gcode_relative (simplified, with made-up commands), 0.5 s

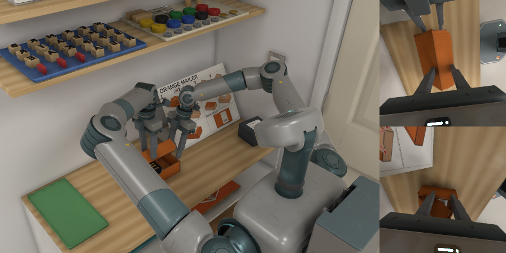R 669 -168 71, 1 29 -96, -100 4 0, 50. L 656 -28 157, 0 0 -100, -100 3 0, 51. Base. Camera -249 641 1055, 59 -57 -57, -69 -72 2

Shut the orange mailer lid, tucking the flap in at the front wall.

T1 G91 G1 X0.1 Y0.0 Z-0.8 A0.0 B0.0 C0.0 S50.2
T2 G91 G1 X14.4 Y-0.5 Z-10.0 A0.0 B-0.2 C0.1 S44.0
